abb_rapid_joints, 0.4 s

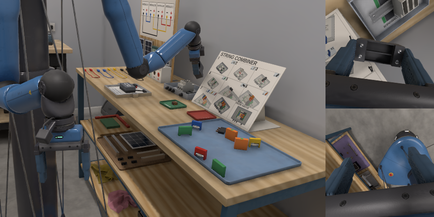R joints 11 -13 127 0 -107 -138, 359 -268 54, 11 -2 -99, -79 -61 -8, 94. L joints 65 16 112 -16 -99 -48, 245 704 182, -5 53 -85, -38 78 51, 77. Torso joints 762. Base. Camera 888 -737 472, -47 82 -32, 85 52 8
T_ROB_R: MoveAbsJ [10.7,-13.4,126.7,0.0,-106.7,-138.0], vmax, fine, tool0;
T_ROB_R: g_MoveTo 94.0;
T_ROB_L: MoveAbsJ [64.6,16.0,111.6,-15.9,-98.9,-48.2], vmax, fine, tool0;
T_ROB_L: g_MoveTo 77.0;
Set_torso [761.6];
Set_base [0.0,0.0,0.0];

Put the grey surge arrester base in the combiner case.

T_ROB_L: MoveAbsJ [68.8,23.8,96.4,-19.4,-98.5,-87.8], vmax, fine, tool0;
T_ROB_L: g_MoveTo 66.1;
